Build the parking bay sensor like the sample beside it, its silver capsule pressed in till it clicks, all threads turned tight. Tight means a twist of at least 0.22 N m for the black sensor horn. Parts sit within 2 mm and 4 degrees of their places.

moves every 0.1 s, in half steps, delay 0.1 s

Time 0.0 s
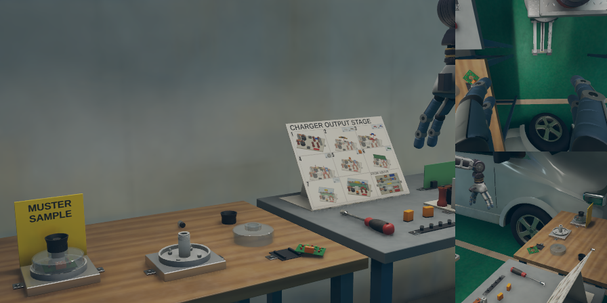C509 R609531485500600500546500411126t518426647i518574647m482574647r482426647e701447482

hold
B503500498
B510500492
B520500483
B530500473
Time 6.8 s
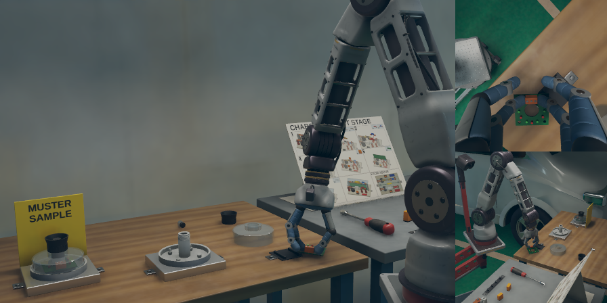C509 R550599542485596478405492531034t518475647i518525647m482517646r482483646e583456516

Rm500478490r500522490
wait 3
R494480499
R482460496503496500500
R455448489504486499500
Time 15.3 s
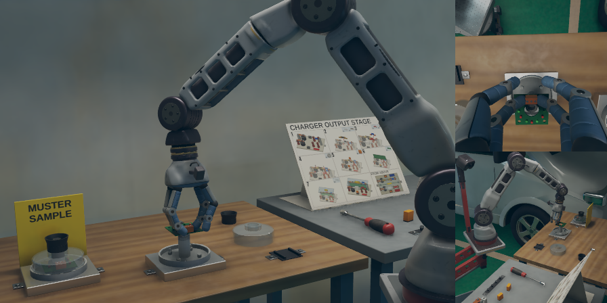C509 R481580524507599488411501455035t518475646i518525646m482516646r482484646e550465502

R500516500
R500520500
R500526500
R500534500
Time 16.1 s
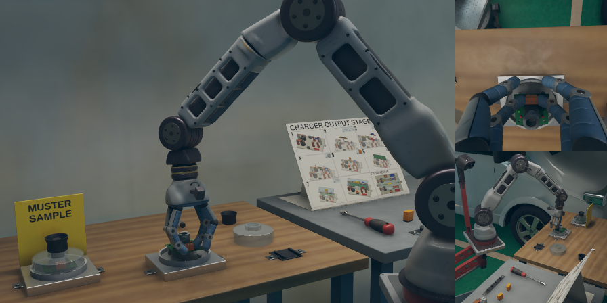C509 R481592524507599488411501455035t518475646i518525646m482516646r482484646e545469504

R500512500
R500508500
hold
hold
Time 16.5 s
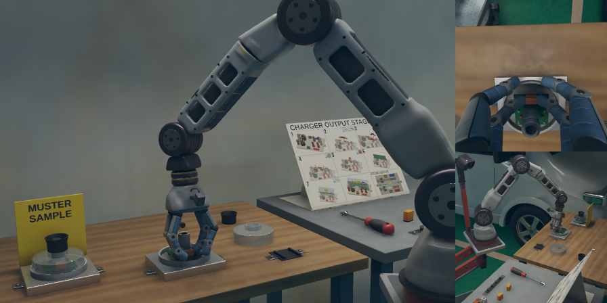C509 R481594525507599488411501455035t518475646i518525646m482516646r482484646e544470505

hold
Rm500514500r500486500
Rm500513499r500487499
Rm500513498r500487498
Rm500510500r500490500
Rm500502501r500499501
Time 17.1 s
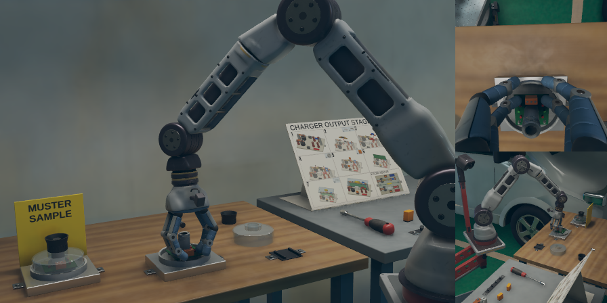C509 R481594524507599488411501455035t518475646i518525646m482526645r482473645e544470505

Rm500498502r500502502
Rr500504501
Rm500497501
Rm500497501
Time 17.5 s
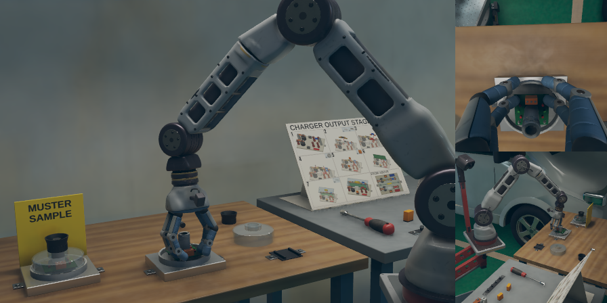C509 R481594524507599488411501455035t518475646i518525646m482528646r482472646e544470505

Rm500496501
Rm500496500
Rm500497500
Rm500499500
Rm500509500r500492500
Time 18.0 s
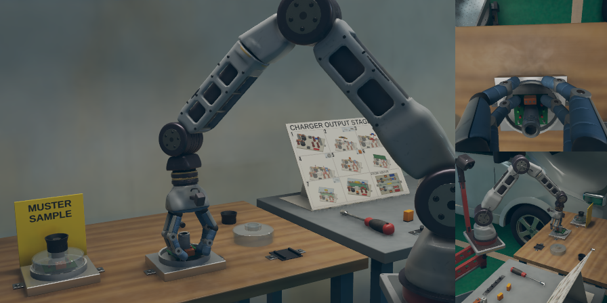C509 R481594524507599488411501455035t518475646i518525646m482524647r482473646e544470504

Rm500517500
Rm500518499
R500502500m500519499
Rm500511499
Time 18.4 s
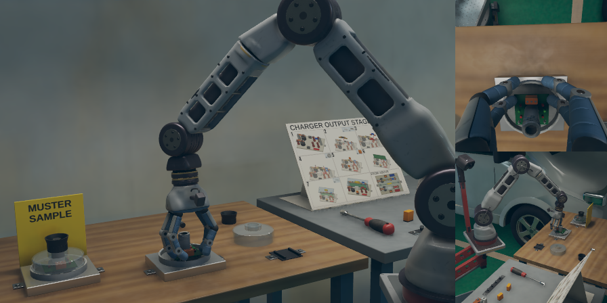C509 R481594525507599488411501455035t518475646i518525646m482538646r482466646e544470505

Rm500498500
Rm500491501
Rm500490501
hold
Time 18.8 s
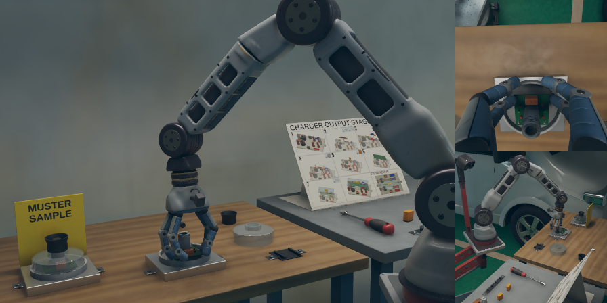C509 R481594525507599488411501455035t518475646i518525646m482541646r482466646e544470505

hold
hold
R500478500t500502500i500498500m500497500r500503500
R501452502m500493499r500507500
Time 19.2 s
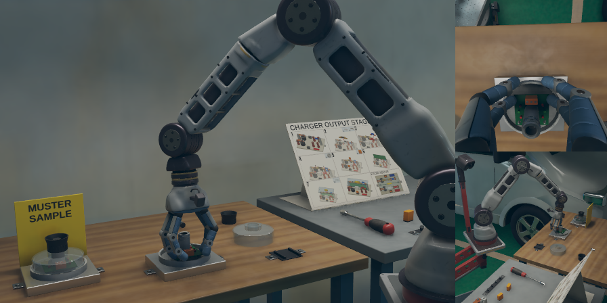C509 R481594525507599488411501455035t518475646i518525646m482535647r482466646e544470505

R500420510502508499500m500490499r500510500
R497408522502524496500t500504499i500494499m500493499r500505499
R491426546502554493500t500517494i500476491m500477493r500522493
R488460571506580491500t500499500i500501500m500500501r500501500
